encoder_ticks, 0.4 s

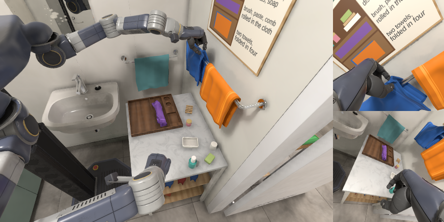R joints 79 90 -98 92 124 -64 -67, 433 -309 272, 0 0 -100, 34 94 0, 19, tips 15 23 125, 15 71 126, 6 44 74, -10 40 66, -21 39 59. L joints 22 99 -78 67 44 -60 54, 737 99 503, 47 1 -88, -88 0 -47, 0, tips 15 -37 124, 16 -56 125, 6 -45 64, -10 -42 57, -22 -41 52. Torso joints 699. Base. Camera 429 -530 850, 15 66 -74, 97 -23 -1
2944,3071,933,3096,3457,1323,1283,19,15,23,125,15,71,126,6,44,74,-10,40,66,-21,39,59,2293,3172,1160,2805,2547,1361,2665,0,15,-37,124,16,-56,125,6,-45,64,-10,-42,57,-22,-41,52,699,0,0,2048

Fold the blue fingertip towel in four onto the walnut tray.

2945,3073,935,3096,3458,1322,1284,20,15,23,124,15,71,126,6,44,74,-10,40,66,-22,39,59,2315,3210,1169,2799,2599,1358,2632,0,16,-46,121,18,-45,121,6,-45,63,-10,-43,56,-22,-42,51,697,0,0,2048
